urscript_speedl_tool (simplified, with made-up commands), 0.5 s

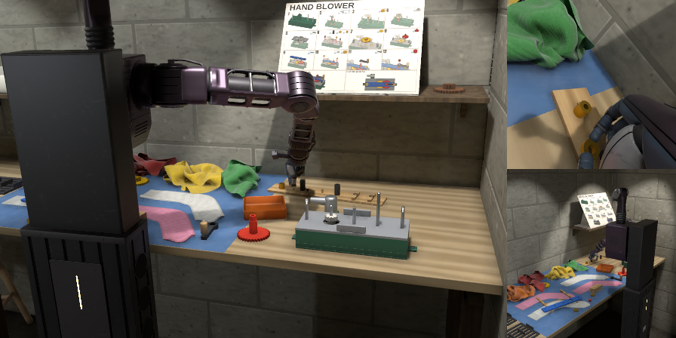R 104 545 1583, 0 100 -2, -10 2 99, 7, tips 15 25 91, 15 52 92, 5 37 53, -9 35 47, -18 35 43. Base. Camera 579, -1 29 96, 100 4 0

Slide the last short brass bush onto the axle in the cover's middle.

speedl(in_tool([-0.022, -0.175, -0.058, 0.03, -0.01, -0.12]), a=5)
rq_move(255)
set_thumb([0.000, 0.000, 0.000])
set_index([0.000, 0.000, 0.000])
set_middle([0.000, 0.000, 0.000])
set_ring([0.000, 0.000, 0.000])
set_little([0.000, 0.000, 0.000])
set_base([0.000, 0.000, 0.000])
